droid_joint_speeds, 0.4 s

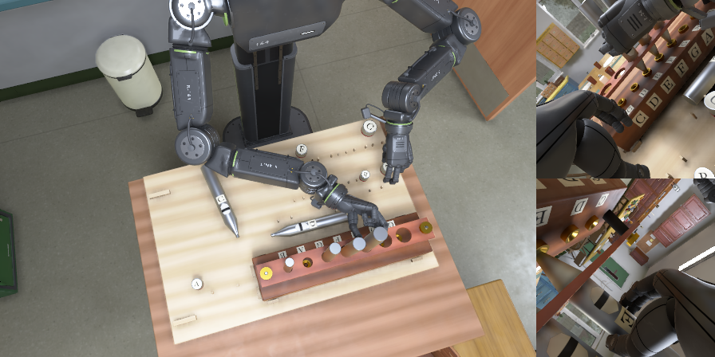R joints 51 18 -72 86 -36 -28 -1, 650 54 201, 100 -5 0, 5 100 -1, 25, tips 12 19 104, 20 57 105, 5 57 105, -8 34 48, -18 34 44. L joints 33 55 -47 130 27 -70 49, 479 174 145, 16 -2 -99, -96 23 -16, 47, tips 12 -10 105, 20 -69 106, 6 -70 105, -8 -33 55, -18 -32 50. Torso joints 873. Base. Camera 753 -219 1133, -32 8 -94, 27 96 -1

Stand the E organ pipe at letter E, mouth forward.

[0.00, 0.00, 0.00, 0.00, 0.00, 0.00, 0.00, 0.61, -0.004, -0.057, 0.015, 0.004, 0.034, 0.007, 0.002, 0.028, 0.007, 0.000, 0.000, 0.000, 0.000, 0.000, 0.000, 0.00, 0.00, 0.00, 0.00, 0.00, 0.00, 0.00, 0.41, 0.000, 0.000, 0.000, 0.000, 0.000, 0.000, 0.000, 0.000, 0.000, 0.000, 0.000, 0.000, 0.000, 0.000, 0.000, 0.000, 0.000, 0.000, 0.000]
